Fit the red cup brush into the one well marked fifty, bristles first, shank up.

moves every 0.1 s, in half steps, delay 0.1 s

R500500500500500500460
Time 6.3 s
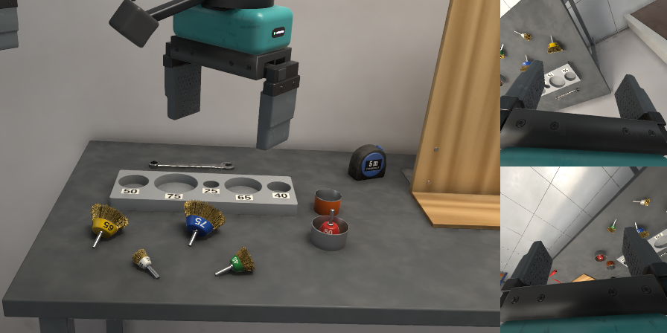C525 R499549372500600499419500558094 L415546430500600500419500558094

R505506509501500499460
R515516524506500497460
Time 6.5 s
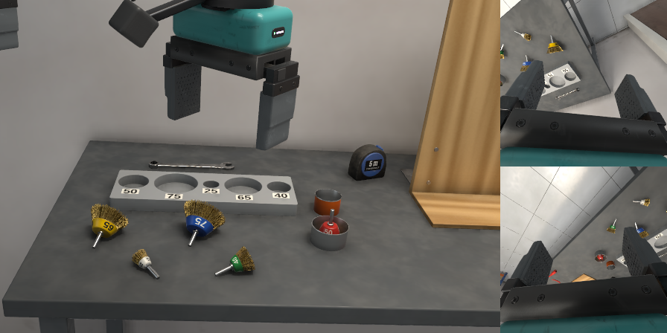C525 R499549373500600500419500558084 L415546430500600500419500558094

R526528542509500495460
R534540556510498493460
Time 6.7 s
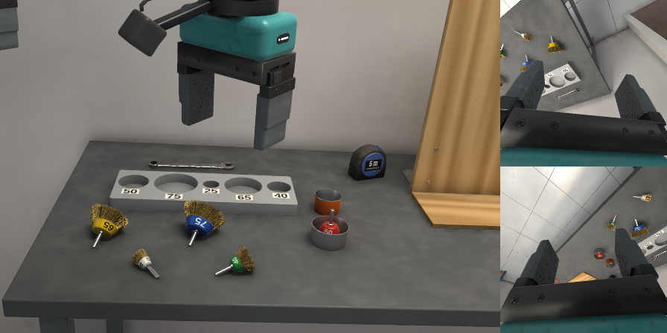C525 R502552377502600503419500558066 L415546430500600500419500558094

R540548569509498495466
R544552576507500493500
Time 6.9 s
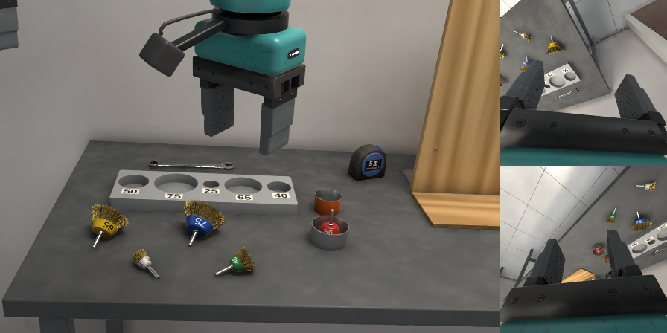C525 R506557384504600506418500558048 L415546430500600500419500558094

R544552576509500492500
R546552575510498493500
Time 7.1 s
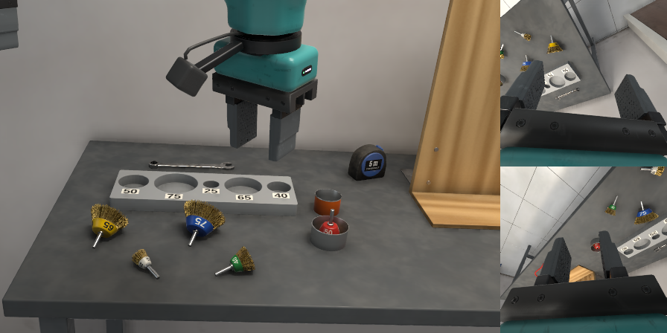C525 R511563393507599509418501558032 L415546430500600500419500558094

R547554576509498495500
R546552578510500493500
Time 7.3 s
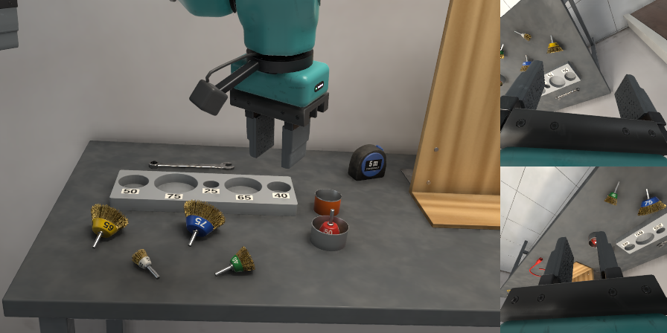C525 R516569401509599512418500557032 L415546430500600500419500558094

R546552578510500493500
R546554578510500493500
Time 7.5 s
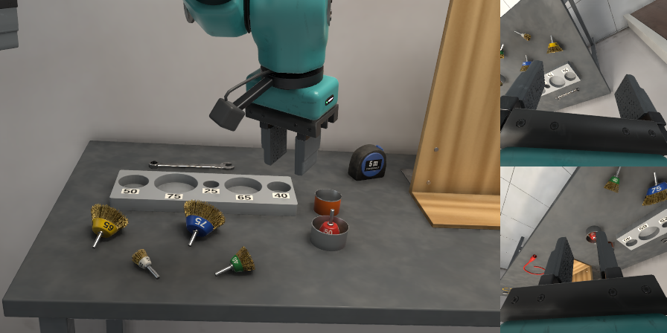C525 R521574409511598516418500557032 L415546430500600500419500558094

R546554578510498493500
R546552578510498493500
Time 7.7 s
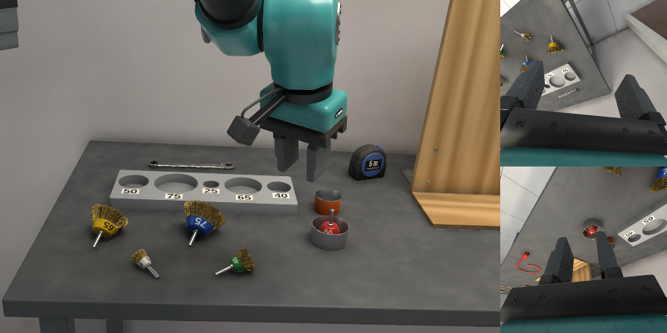C525 R526580418513597519418500557032 L415546430500600500419500558094

R546556578510500493500
R545556573510500493500
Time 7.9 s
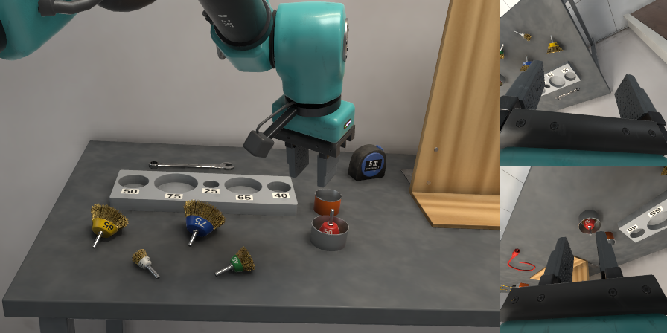C525 R531586426515596522418500557032 L415546430500600500419500558094

R541558566510498493500
R532556555509498495500
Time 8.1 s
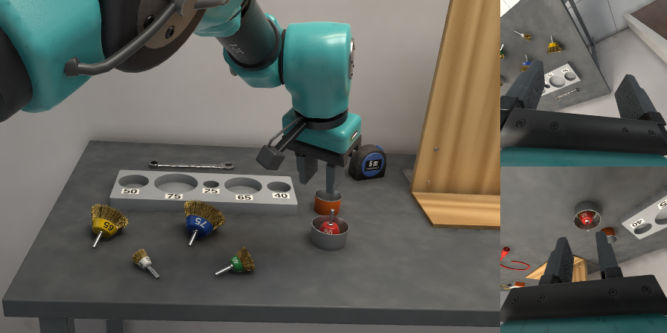C525 R535592433517595525417500556032 L415546430500600500419500558094

R526550542509500495500
R518540527510500493500
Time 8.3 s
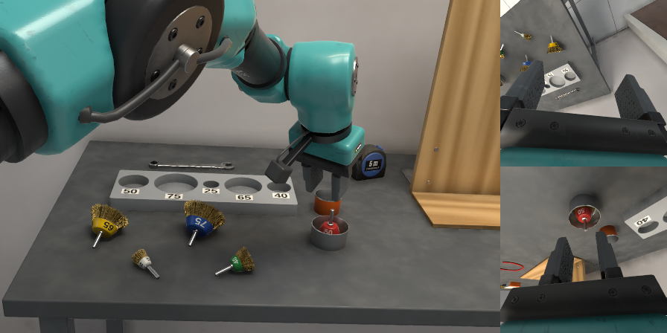C525 R538598438518594528417500556032 L415546430500600500419500558094

R509524516507500493500
hold
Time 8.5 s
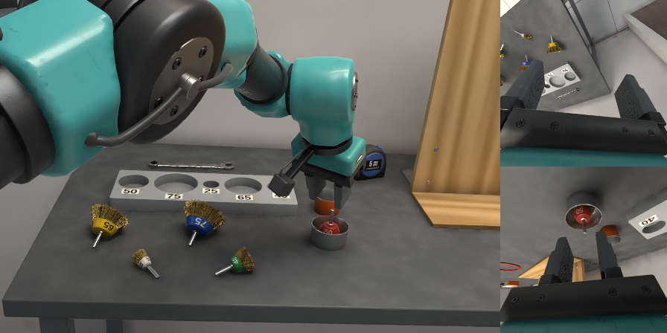C525 R539601440521593531417500556032 L415546430500600500419500558094

hold
hold
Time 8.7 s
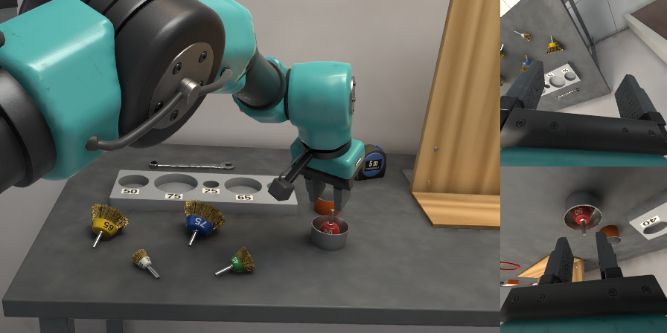C525 R539601440521593531417500556032 L415546430500600500419500558094

R501502501
R507514507
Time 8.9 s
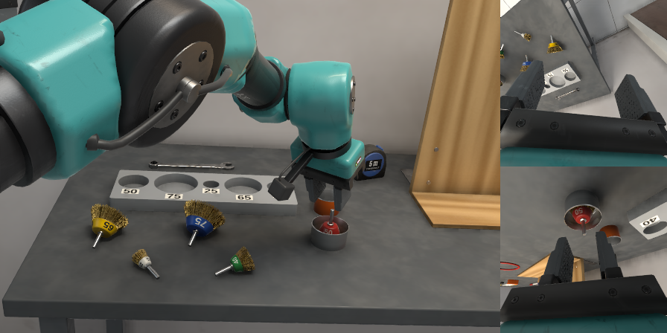C525 R539601440521593531417500556032 L415546430500600500419500558094

R510528513
R511540517
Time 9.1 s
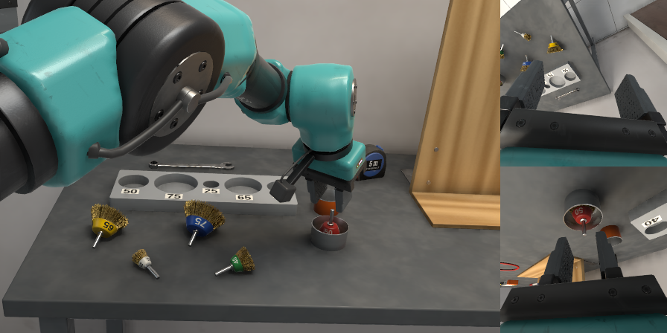C525 R540605441521593531417500556032 L415546430500600500419500558094

R511540517
R510536513
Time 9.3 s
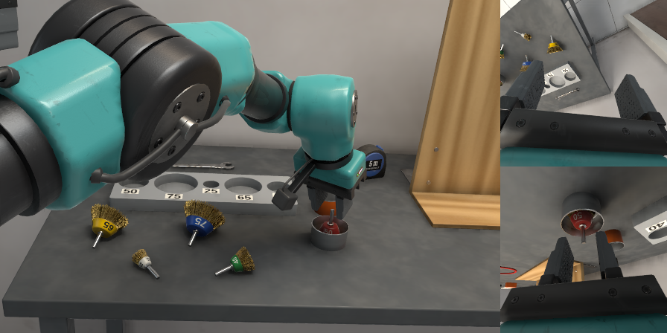C525 R542609443521593531417500556032 L415546430500600500419500558094

R508528509
R504514504
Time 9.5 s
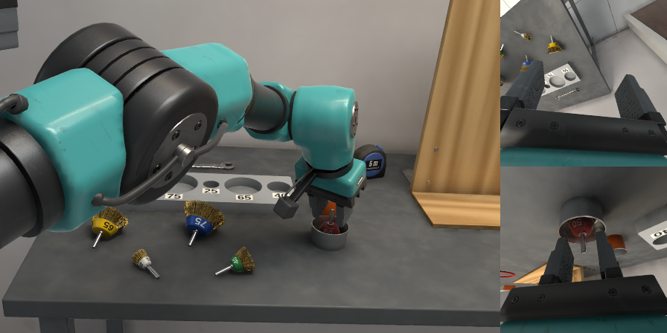C525 R542612444521593531417500556032 L415546430500600500419500558094

R501506501
hold
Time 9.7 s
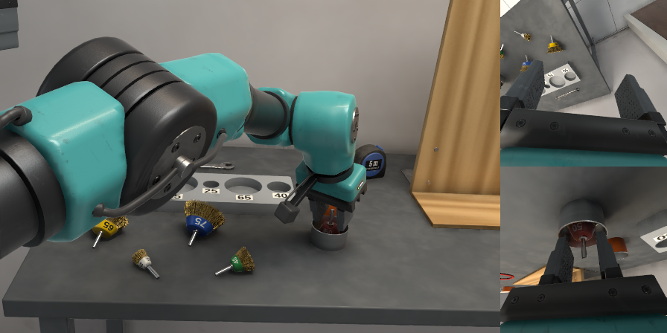C525 R543613445521593531417500556032 L415546430500600500419500558094

hold
R500500500500500500468
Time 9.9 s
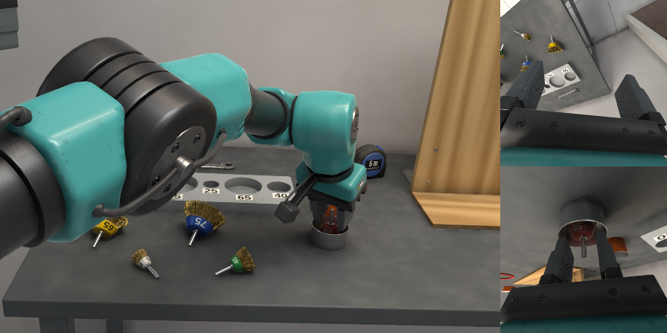C525 R543613445521593531417500556032 L415546430500600500419500558094

hold
hold
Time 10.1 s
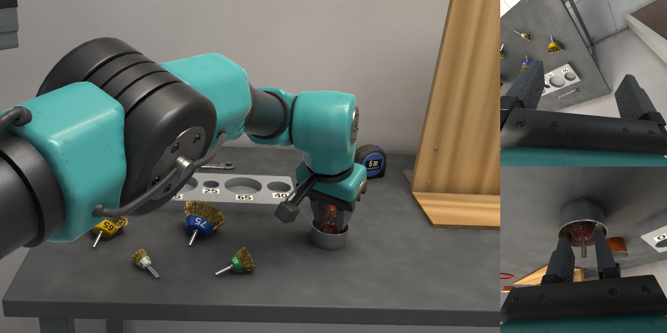C525 R543613445521593531417500556020 L415546430500600500419500558094

hold
hold
